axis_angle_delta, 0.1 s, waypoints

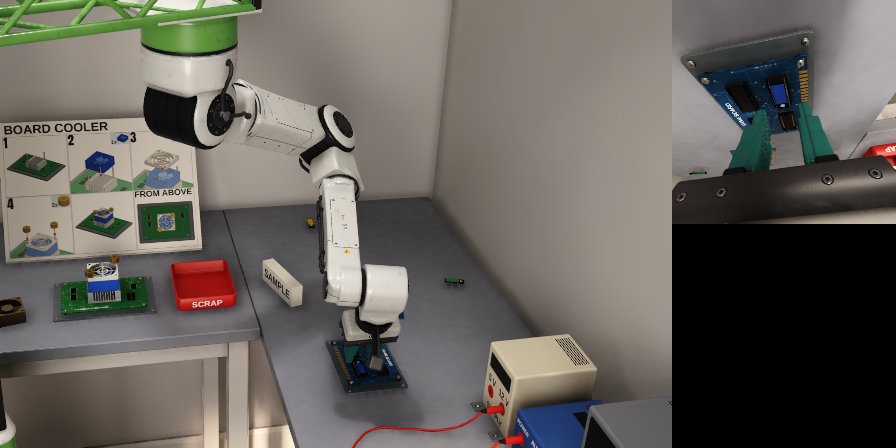R 613 -100 49, 18 44 -88, -93 38 0, 32. Base. Camera -331 -1225 1047, 55 71 -45, 80 -59 5

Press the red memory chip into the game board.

position: 0.7 0.9 2.4; rotation: -0.59 -0.46 0.67 4.5
base: 0.0 0.0 0.0
